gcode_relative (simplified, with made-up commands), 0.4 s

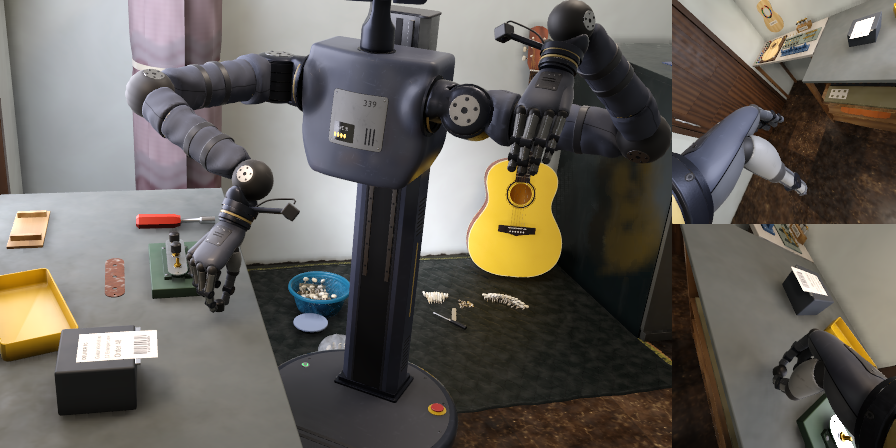R 571 -37 36, 0 0 -100, 99 -14 0, 6, tips 15 32 124, 16 62 125, 6 44 68, -10 40 61, -21 40 55. L 374 411 345, 0 0 -100, -100 0 0, 96, tips 15 12 123, 21 -106 124, 4 -106 125, -13 -107 122, -28 -104 102. Camera 1607 669 740, -83 -39 -40, -45 89 6

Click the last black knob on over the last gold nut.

T1 G91 G1 X-23.4 Y-48.8 Z44.3 A0.0 B-0.1 C-0.5 S0.0
T1 M100 (thumb) 0.0 -3.0 1.0
T1 M100 (index) 0.0 4.0 1.0
T1 M100 (middle) 0.1 1.1 -1.8
T1 M100 (ring) 0.1 1.0 -1.0
T1 M100 (little) -0.7 0.9 -1.8
